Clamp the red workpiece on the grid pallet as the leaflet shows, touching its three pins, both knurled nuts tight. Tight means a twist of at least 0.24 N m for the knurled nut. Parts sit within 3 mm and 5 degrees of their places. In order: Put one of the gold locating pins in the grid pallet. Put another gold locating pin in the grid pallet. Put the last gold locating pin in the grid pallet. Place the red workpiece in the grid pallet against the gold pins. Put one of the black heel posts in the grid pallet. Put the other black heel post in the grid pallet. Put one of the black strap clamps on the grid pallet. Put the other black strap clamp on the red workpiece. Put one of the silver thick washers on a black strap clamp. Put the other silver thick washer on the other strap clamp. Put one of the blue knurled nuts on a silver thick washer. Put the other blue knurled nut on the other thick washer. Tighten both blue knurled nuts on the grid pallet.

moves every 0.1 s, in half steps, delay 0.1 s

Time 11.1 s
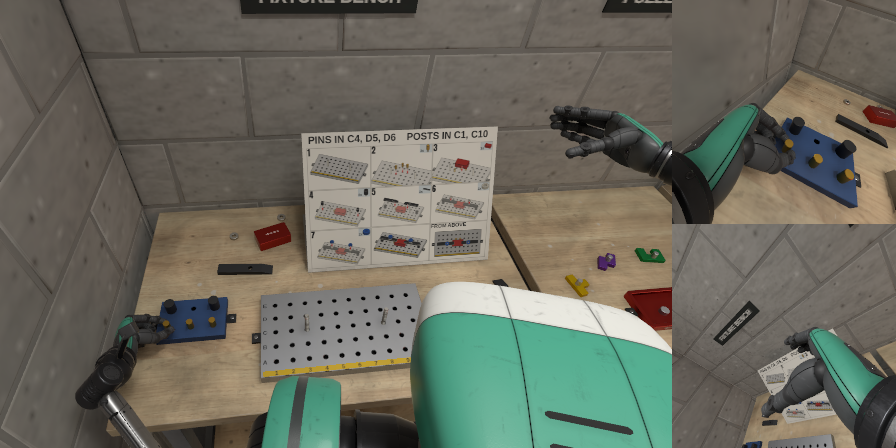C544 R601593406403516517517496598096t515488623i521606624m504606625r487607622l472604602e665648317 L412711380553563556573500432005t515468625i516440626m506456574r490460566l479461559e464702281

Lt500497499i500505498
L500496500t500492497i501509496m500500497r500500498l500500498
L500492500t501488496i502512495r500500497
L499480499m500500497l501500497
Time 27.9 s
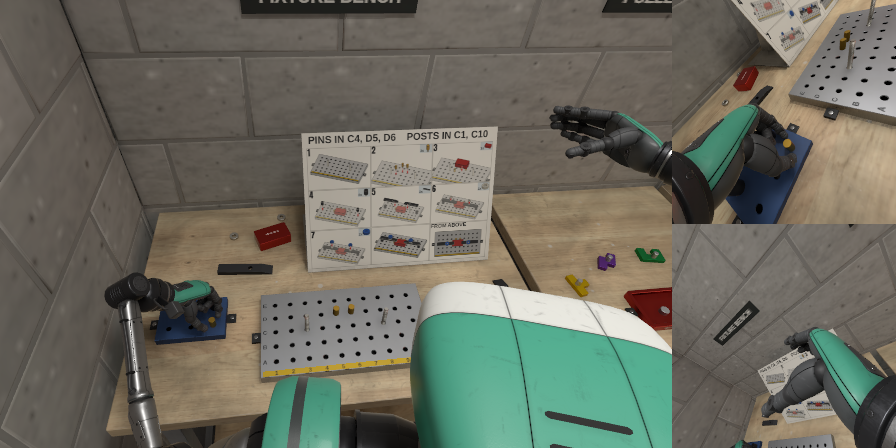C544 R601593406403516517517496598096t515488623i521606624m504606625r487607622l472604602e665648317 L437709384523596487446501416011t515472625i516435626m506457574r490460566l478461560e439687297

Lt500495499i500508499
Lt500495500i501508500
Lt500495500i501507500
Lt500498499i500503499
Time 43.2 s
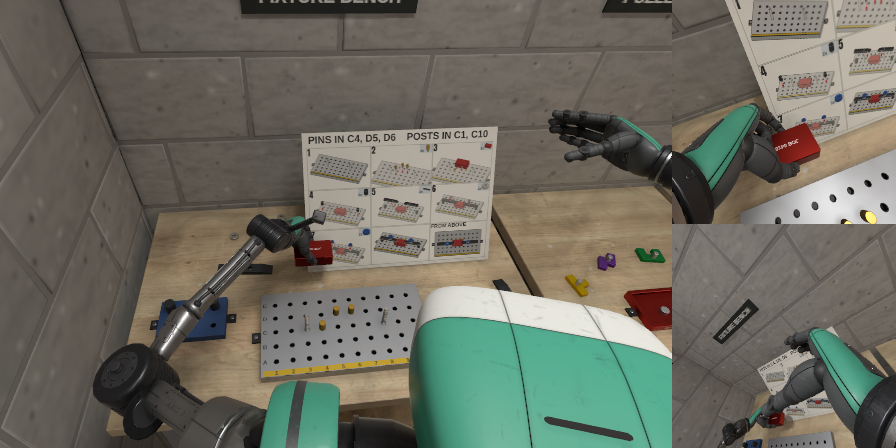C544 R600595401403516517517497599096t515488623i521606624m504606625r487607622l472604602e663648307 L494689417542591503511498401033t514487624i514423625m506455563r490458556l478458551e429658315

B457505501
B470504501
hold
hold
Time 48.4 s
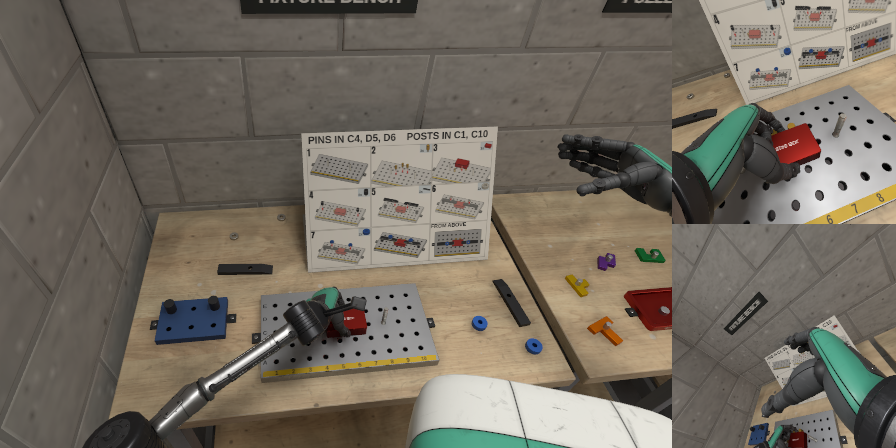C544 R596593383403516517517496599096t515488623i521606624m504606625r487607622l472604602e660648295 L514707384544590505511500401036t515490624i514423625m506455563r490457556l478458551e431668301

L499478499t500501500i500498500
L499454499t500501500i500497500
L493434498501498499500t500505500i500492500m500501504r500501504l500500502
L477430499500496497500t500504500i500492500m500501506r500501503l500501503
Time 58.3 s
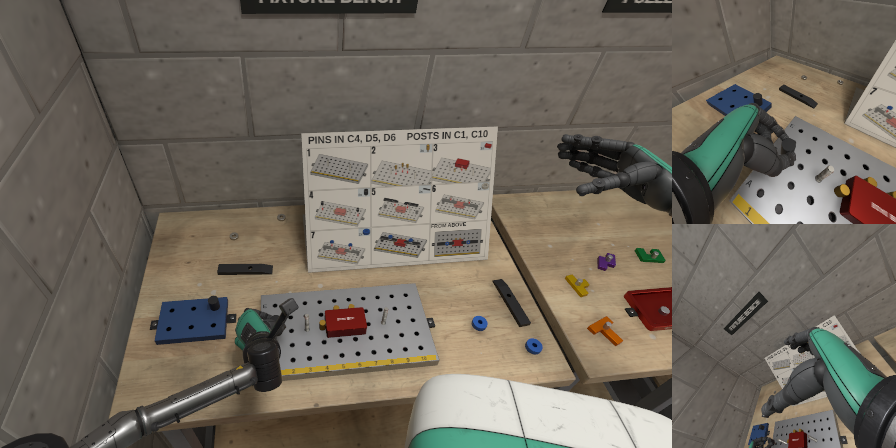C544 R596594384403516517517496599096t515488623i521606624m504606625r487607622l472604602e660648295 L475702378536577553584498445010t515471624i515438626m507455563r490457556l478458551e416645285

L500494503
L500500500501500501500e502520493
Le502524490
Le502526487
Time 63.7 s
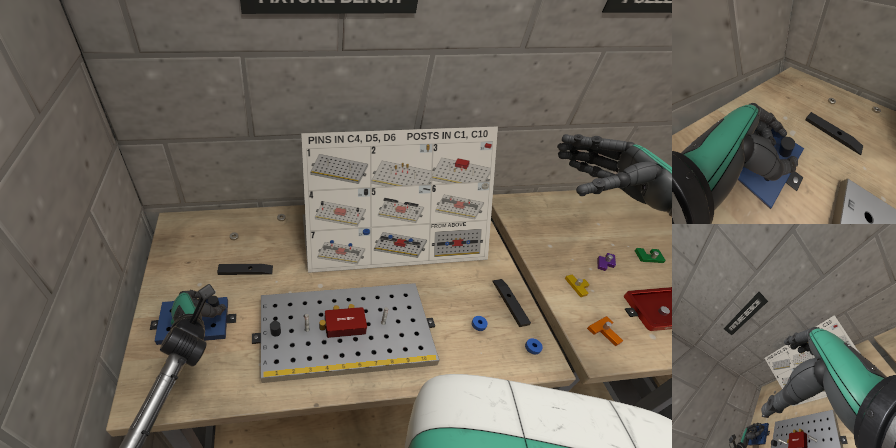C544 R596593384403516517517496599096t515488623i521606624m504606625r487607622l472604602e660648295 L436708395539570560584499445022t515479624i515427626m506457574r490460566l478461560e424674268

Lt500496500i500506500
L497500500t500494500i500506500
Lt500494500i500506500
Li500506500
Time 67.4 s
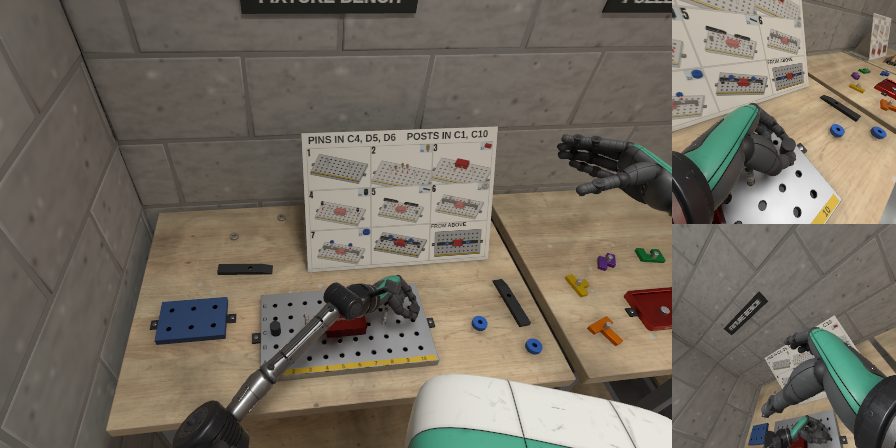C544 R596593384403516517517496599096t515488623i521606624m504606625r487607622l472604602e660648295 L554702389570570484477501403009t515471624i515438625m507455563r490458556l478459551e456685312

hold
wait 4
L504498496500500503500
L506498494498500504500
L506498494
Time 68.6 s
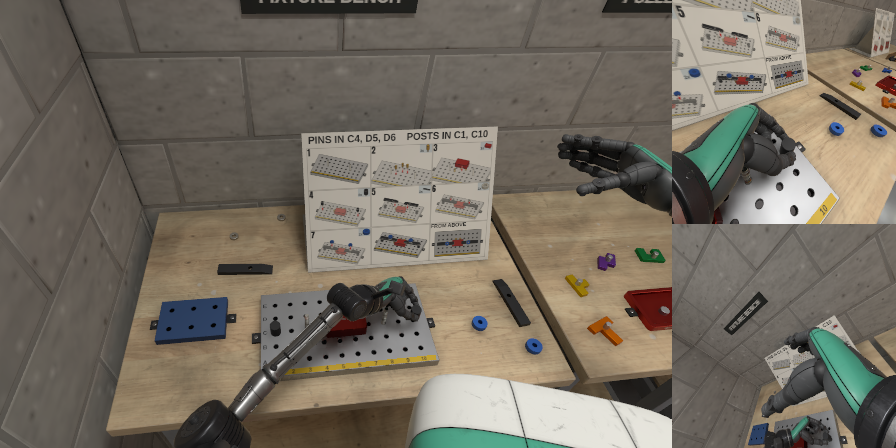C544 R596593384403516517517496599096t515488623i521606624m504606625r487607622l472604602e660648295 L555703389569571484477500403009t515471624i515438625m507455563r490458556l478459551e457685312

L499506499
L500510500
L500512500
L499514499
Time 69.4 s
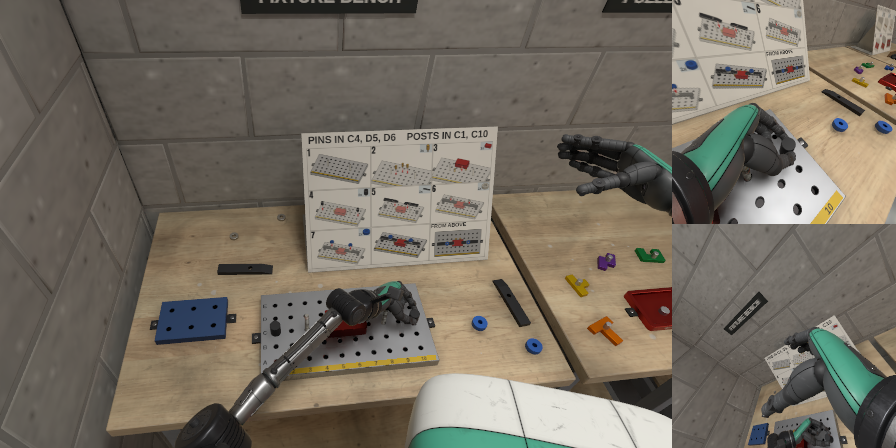C544 R596593384403516517517496599096t515488623i521606624m504606625r487607622l472604602e660648295 L554707389569571484477500403009t515471624i515438625m507455563r490458556l478459551e457686311

L500500500t501492498i501507498
Lt500501500i500501500
Li500499500
Lt500502500i500499500
Lt500502500i500498500
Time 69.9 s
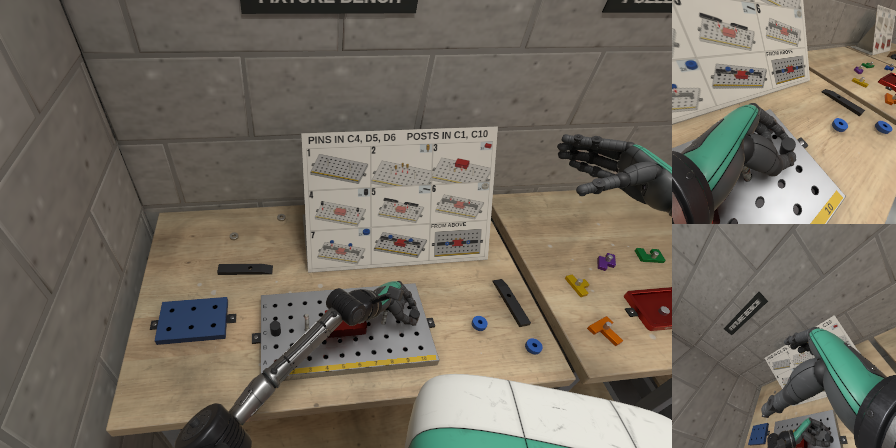C544 R596593384403516517517496599096t515488623i521606624m504606625r487607622l472604602e660648295 L554707389569571484477500403013t515473624i515436626m507455563r490458556l478459551e457686311

Lt500503500i500498500
Lt500507500i500491500m500501504r500500503l500501503
Lt500505500r500501504
Li500494500m500502508r500502508l501502506
Lt500501500m500501507
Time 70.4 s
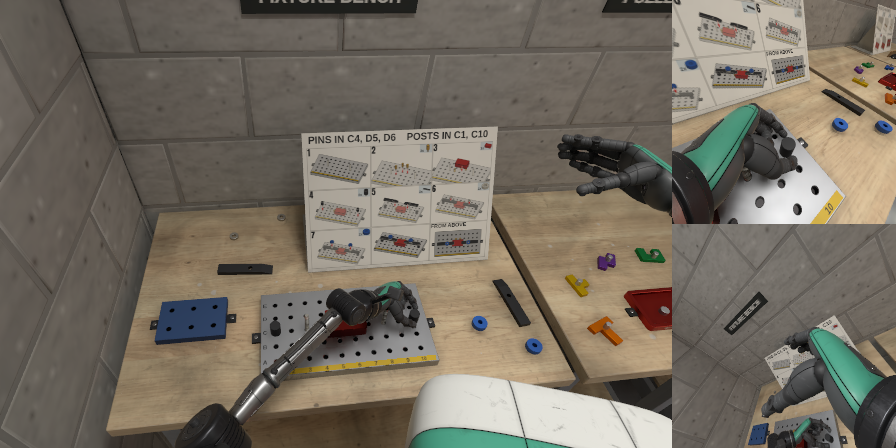C544 R596593384403516517517496599096t515488623i521606624m504606625r487607622l472604602e660648295 L554707389569571484477500403022t515479624i515427626m507457567r490459560l478460554e457686311

Lm500500506l500500503
Lm500499504r500500502l500500502
Lr500500502l500500502
hold
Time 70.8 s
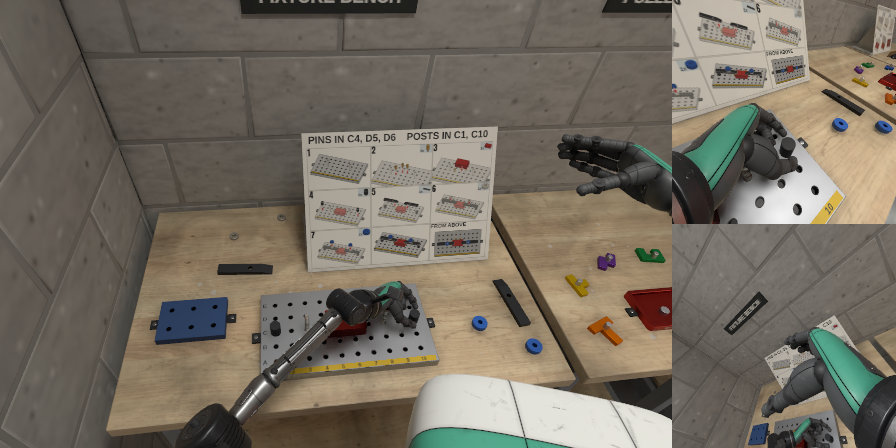C544 R596593384403516517517496599096t515488623i521606624m504606625r487607622l472604602e660648295 L554707389569571484477500403022t515479624i515427626m507457574r490460565l478461558e457686311

L500486500
L500462500
L493440504501500504500
L480426508501498507500
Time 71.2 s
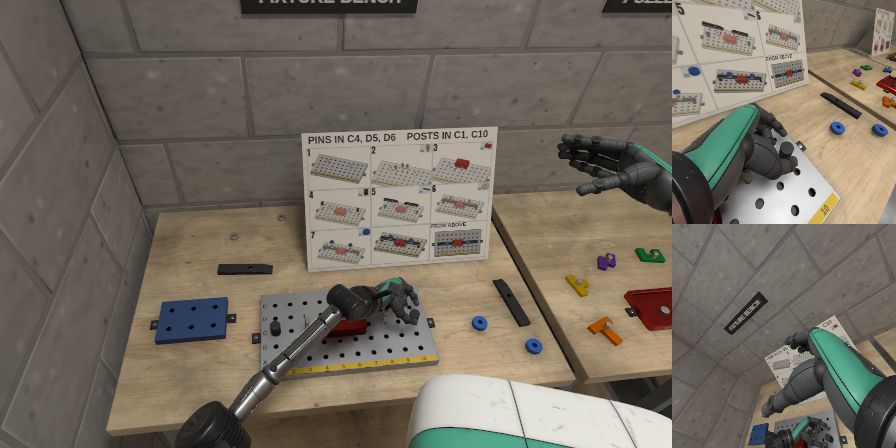C544 R596593384403516517517496599096t515488623i521606624m504606625r487607622l472604602e660648295 L554700389568572484477500403022t515479624i515427626m507457574r490460566l478461559e457684313

L449434519502494517500
L410462533504490533500
L386484543503486541500
L384492544502486542500
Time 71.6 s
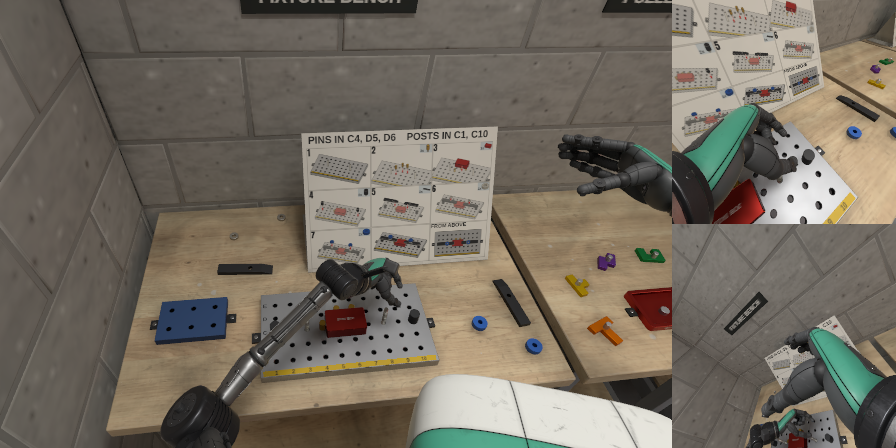C544 R596593384403516517517496599096t515488623i521606624m504606625r487607622l472604602e660648295 L537692395553584490484498401022t515479624i515427626m507457574r490460566l478461559e450676316

L410502533502490534500e473464509
L447518520504494521500
L479522507501498510500
L494512503
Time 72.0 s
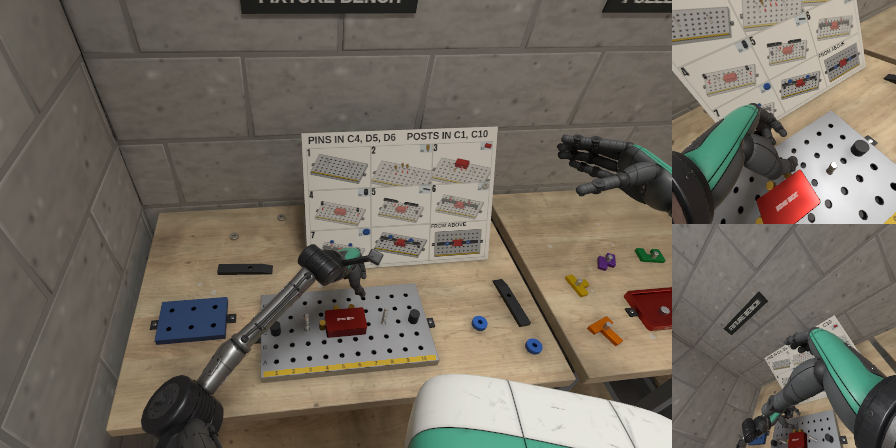C544 R596594384403516517517496599096t515488623i521606624m504606625r487607622l472604602e660648295 L523695400539592494490497401022t515479624i515427626m507457574r490460566l478461559e446672317

hold
hold
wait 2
R499498499500498503500
R493494496497496508500
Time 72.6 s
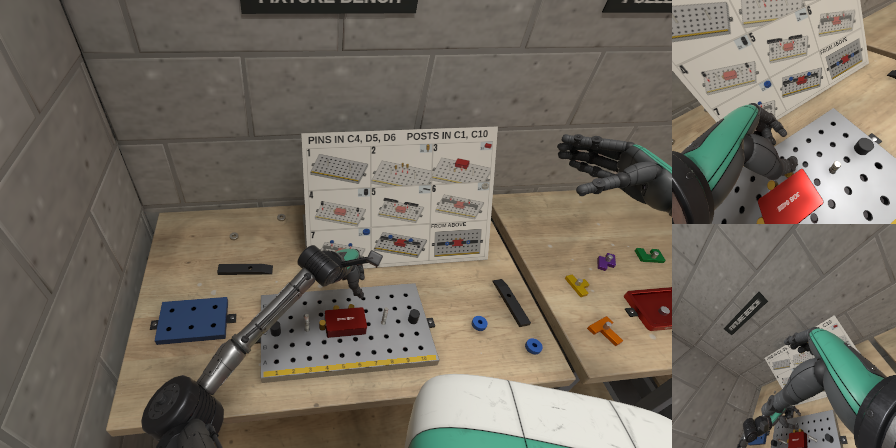C544 R596593383403516516516496599096t515488623i521606624m504606625r487607622l472604602e660649295 L523695400538592493490497401022t515479624i515427626m507457574r490460566l478461559e447672317

R489490494494494514500e501498499
R485486493494492520500e503498494
R483482491491490525500e502502496
R480478488487488532500e499502501
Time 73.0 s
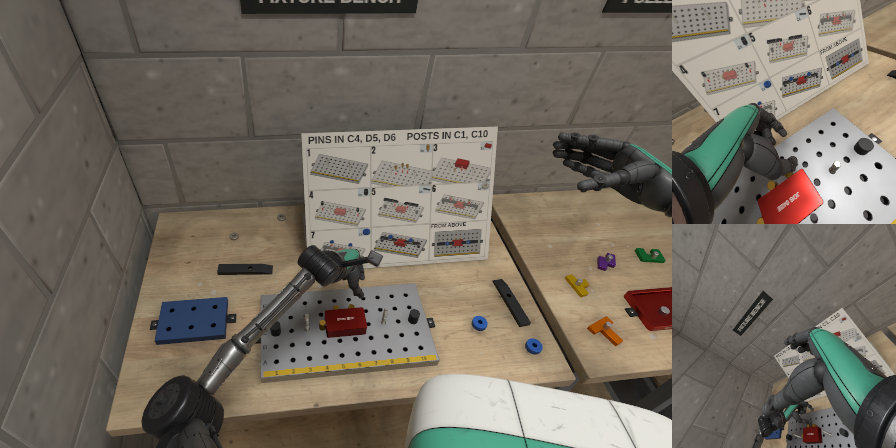C544 R593590382401503510510503599096t515488623i521606624m504606625r487607622l472604602e660648295 L523695400538592493490497401022t515479624i515427626m507457574r490460566l478461559e447671317

R480476488484486538500e502504496
R482470487481484543500e502504496
R486468488476482550500e500504497
R492466491472480555500e500504497
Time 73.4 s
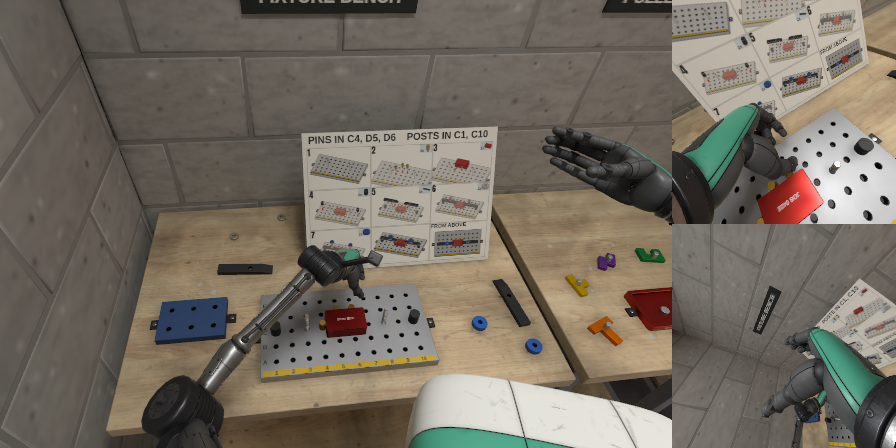C544 R589583379404473501495519598096t515488623i521606624m504606625r487607622l472604602e660649294 L523695400538592493490497401022t515479624i515427626m507457574r490460566l478461559e447671317

R499464496466478560500e502504496
R506464500462478564500e502506496
R513468507457476568500e500506497
R522474517452476574500e500506497
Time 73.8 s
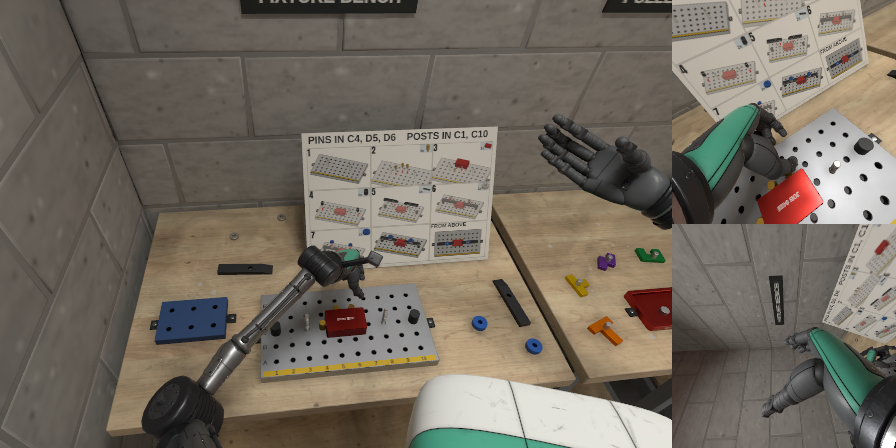C544 R591574379426433500467537587096t515488623i521606624m504606625r487607622l472604602e660649294 L523695400538592493490497401022t515479624i515427626m507457574r490460566l478461559e447671317

R530484529446476577500e500506497
R536498540440476579500e500506497
R540514550435474582500e500504497
R543536559429474585500e502506496
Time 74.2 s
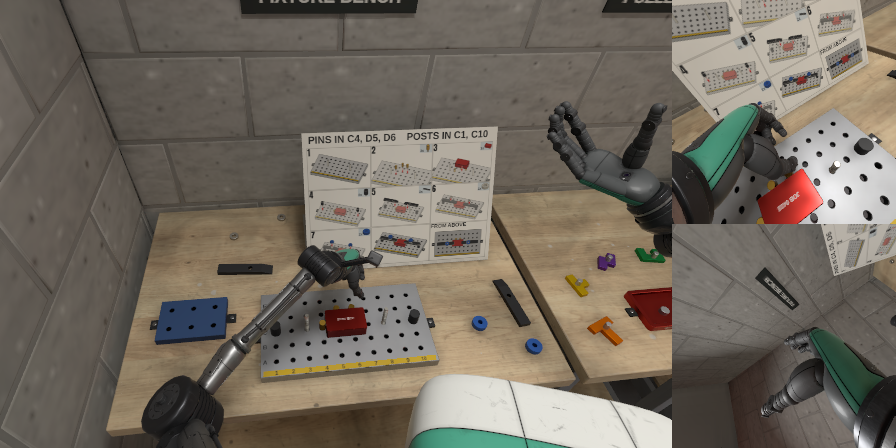C544 R600573388472408528430540559096t515488623i521606624m504606625r487607622l472604602e660650293 L523695400538592493490497401022t515479624i515427626m507457574r490460566l478461559e447671317

R541558566425476586500
R534582570419478586500
R527606568413478589500
R516634565406480593500e500502497
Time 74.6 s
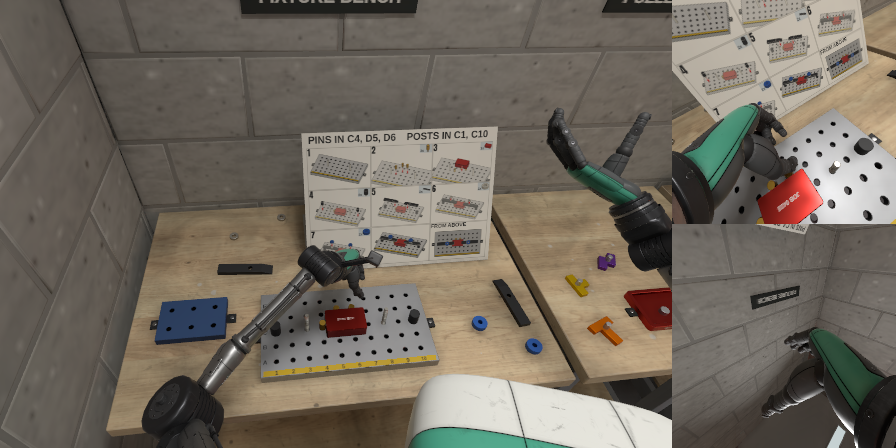C544 R609590405515437576405512528096t515488623i521606624m504606625r487607622l472604602e660652293 L523695400538592493490497401022t515479624i515427626m507457574r490460566l478461559e447672317

R502662557397484598500e497506503
R483688543386490604500e494506508
R468694525383500604500e488502520
R459676509388512597500e485496528
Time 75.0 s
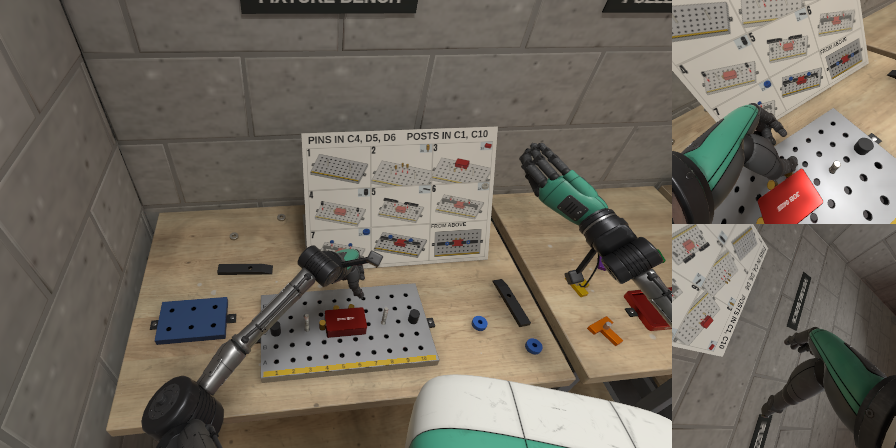C544 R607631415524527593413464533096t515488623i521606624m504606625r487607622l472604602e659653295 L523695400538592493490497401022t515479624i515427626m507457574r490460566l478461559e447671317

R458650496398522584500e482492536
R461620488411532572500e479490539
R465594484421542559500e476486542
R472572485430550551500e472478546
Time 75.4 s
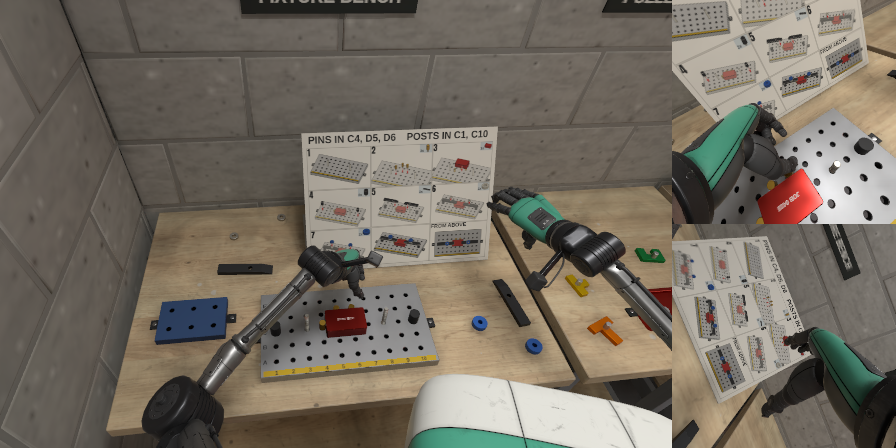C544 R598661411508587549448462576096t515488623i521606624m504606625r487607622l472604602e654651303 L523695400538592493490497401022t515479624i515427626m507457574r490460566l478461559e447672317

R479558484437556541500e472476543
R486544486446560533500e471474542
R490534487454564524500e469472540
R496524487461568518500e469470538
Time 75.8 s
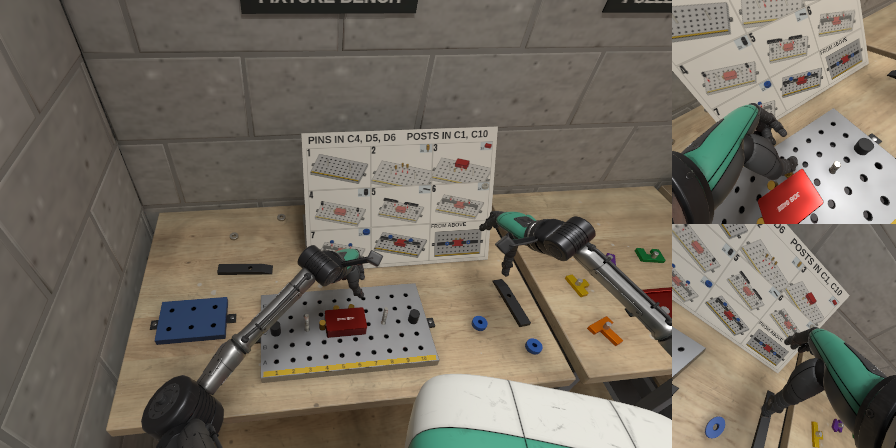C544 R595672407496600509494491599096t515488623i521606624m504606625r487607622l472604602e648646311 L523695400538592493490497401022t515479624i515427626m507457574r490460566l478461559e447672317

R502514487467568512500e470468535
R506506486473568506500e470466532
R512500486477568502500e471468528
R514494486484566498500e471466528
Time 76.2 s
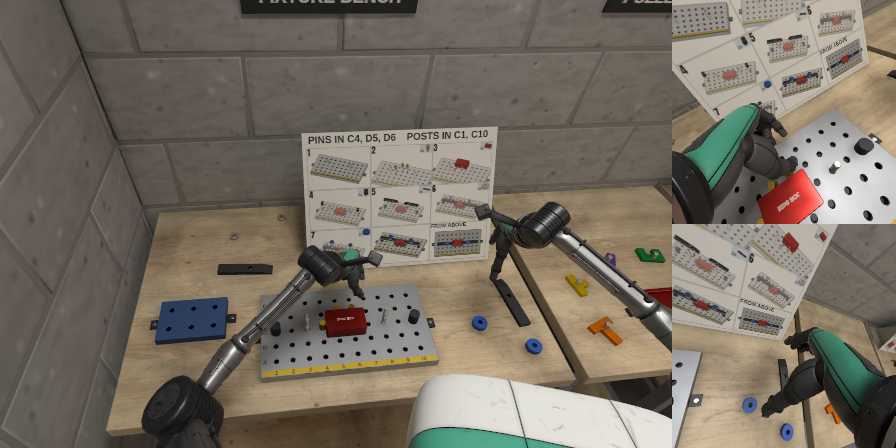C544 R596674403490599492543512590096t515488623i521606624m504606625r487607622l472604602e642639318 L523695400538592493490497401022t515479624i515427626m507457574r490460566l478461559e447671317

R516488488489564494500e471466525
R517482489495560491500e473468521
R520480489497556491500e477470514
R520480489500550489500e479472512
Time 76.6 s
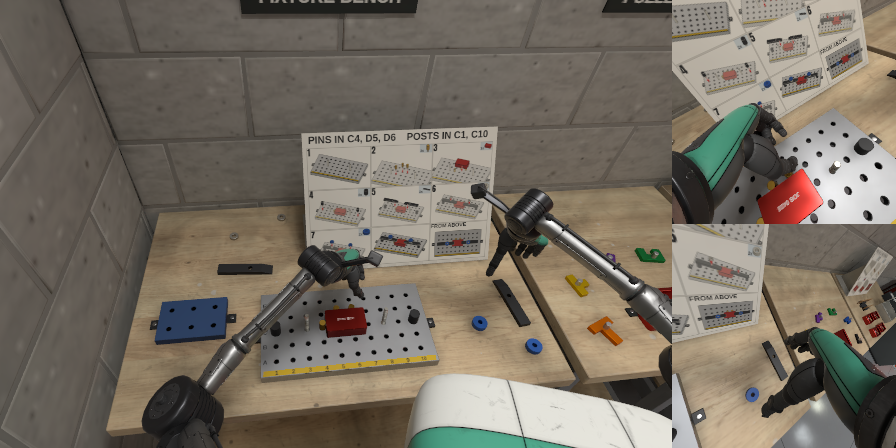C544 R600671401491599492578512561096t515488623i521606624m504606625r487607622l472604602e637632322 L523695400538592493490497401022t515479624i515427626m507457574r490460566l478461559e447671317

R520478489503546489500e481472509
R517478489503540489500e483478508
R514476492504534490500e484482510
R513482493504530490500e484488510
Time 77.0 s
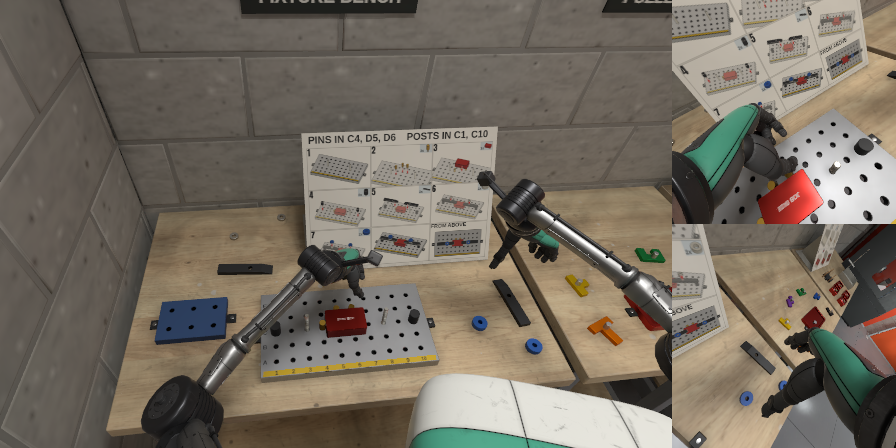C544 R604666399496600497594504535096t515488623i521606624m504606625r487607622l472604602e634627324 L523695400538592494490497401022t515479624i515427626m507457574r490460566l478461559e447671317

R511486495503524492500e487490507
R507482496503518494500e490482501
R504494493502510496500e494492503
R504494496502506496500
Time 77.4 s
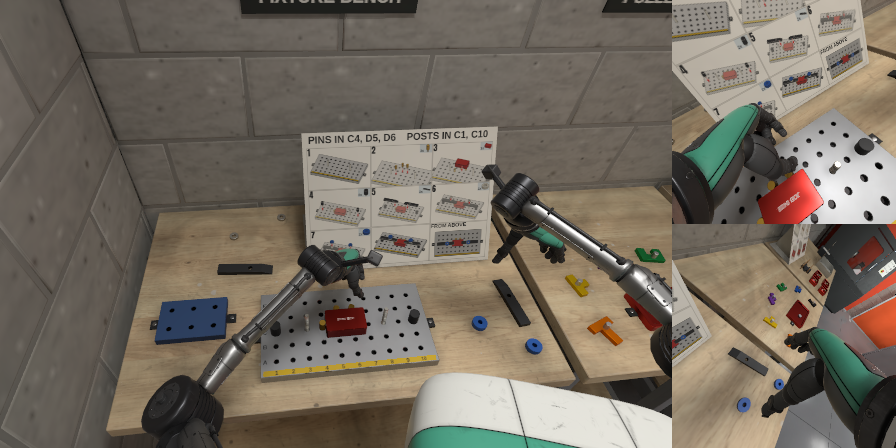C544 R606663398501600500598499522096t515488623i521606624m504606625r487607622l472604602e632625324 L523694400538592494490497401022t515479624i515427626m507457574r490460566l478461559e447671317

L500504497
R500496503500500500500
hold
hold
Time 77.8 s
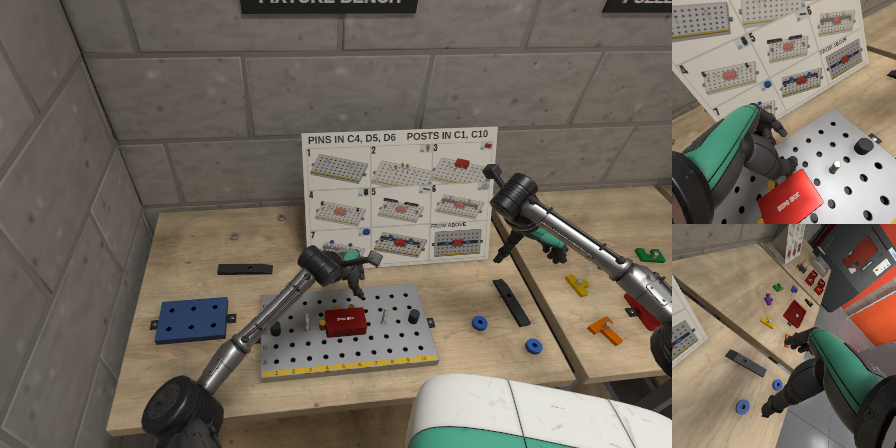C544 R607664398502600500598498521096t515488623i521606624m504606625r487607622l472604602e632625325 L523695400538592493490497401022t515479624i515427626m507457574r490460566l478461559e447672317

hold
hold
Lt500502500i500497500m499500502
Lt500511501i501488501m499498516
Lt500523501i503476501m498481539
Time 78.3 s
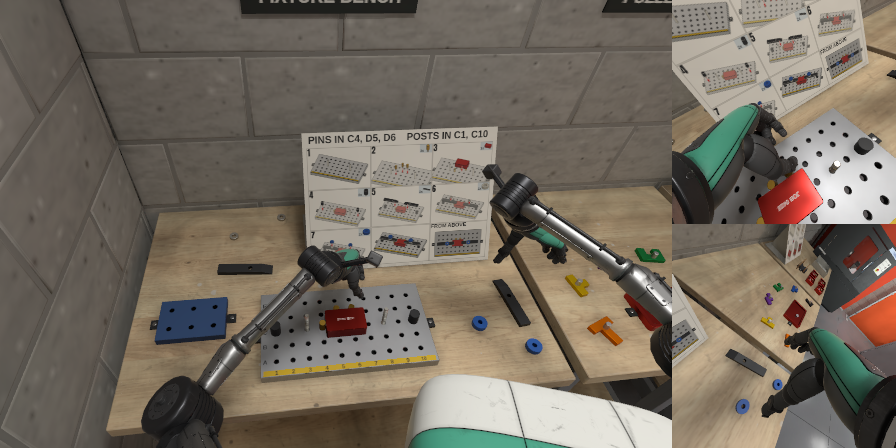C544 R607664398502600500598498521096t515488623i521606624m504606625r487607622l472604602e632625325 L523695400538592493490497401024t515480624i515426626m506457575r490460566l478461559e447672317

Lt500526500i505473499m499450547
Lt500523497i506483498m500445534
Li506490497m502460514
Lt500506498m502478501
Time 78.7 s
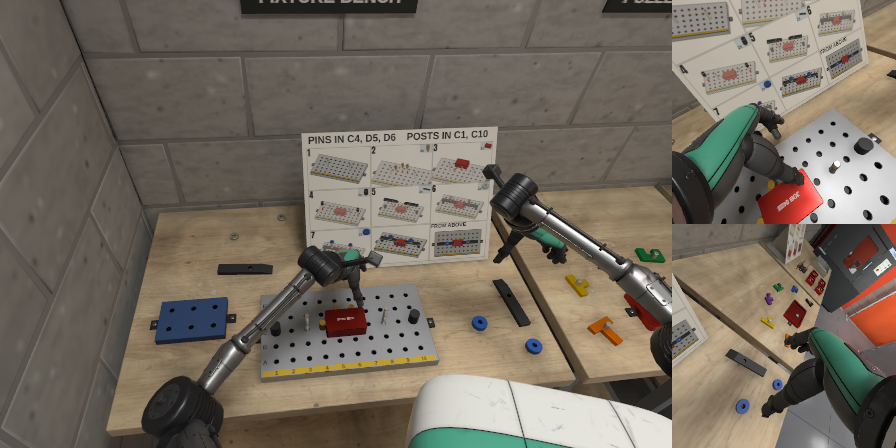C544 R607664398502600500598498521096t515488623i521606624m504606625r487607622l472604602e632625325 L523695400538592493490497401090t515509624i521398626m505408626r490460566l478461559e447672317

hold
hold
hold
Ri501500500r500494501l500499501
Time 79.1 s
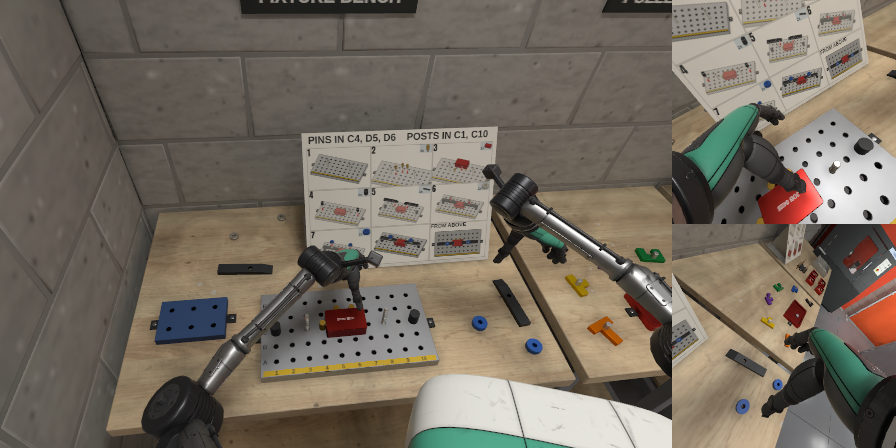C544 R607664398502600500598498521096t515488623i521606624m504606625r487607622l472604602e632625325 L523695400538592493490497401096t515512623i524394624m507394625r490460566l478461559e447672317

Ri502500500m501500500r500467498l501482507
Rm502500500r502438474l505451500
Ri502500500r502443453l507437474
Rr504467451l505455455
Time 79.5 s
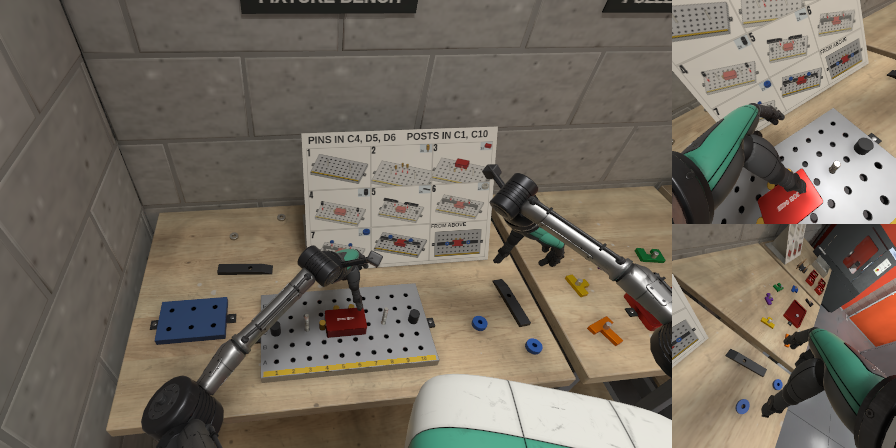C544 R607664398502600500598498521096t515488623i523606624m506606625r488547599l475556603e632625325 L523695400538592493490497401096t515512623i524394624m507394625r490460566l478461559e447672317

Rr502492471l503483458
Rl500500480
Rr500500495l501500494
R500502500t500503501i500494501m500497500r500501496l501500497 L496500501t500492502i500507502m500502500
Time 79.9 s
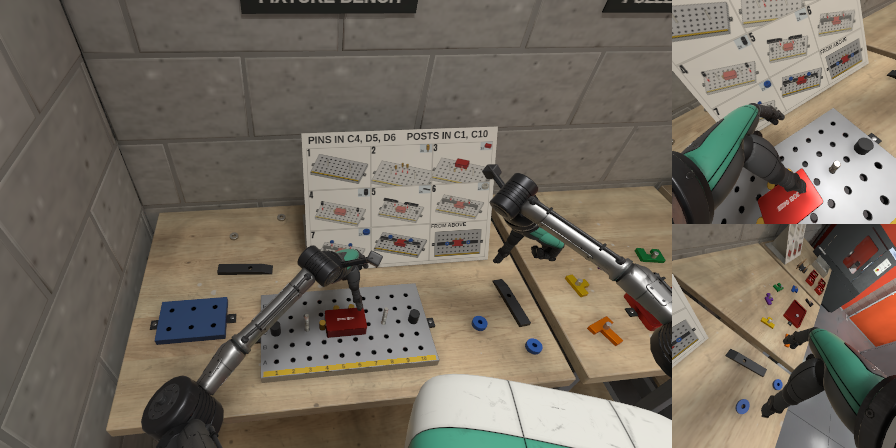C544 R607664398502600500598498521096t515488623i524605624m506606625r490539570l478539562e632625325 L523695400538592493490497401096t515512623i524394624m507394625r490460566l478461559e447672317

R506520503t500508501i500489501m500492500e504498496 L480502508501498504500t500486502i500513502m500508500
R510546507t500512501i500486501m500488500e504500496 L459502515501496507500t500484501i500516501m500512500
R517576512t500511501i500488500m500488500 L434504524501496510500t500488500i500511500m500512500
R522600517t500512500i500489500m500488500 L412508532501496513500t500490500i500510500m500512500
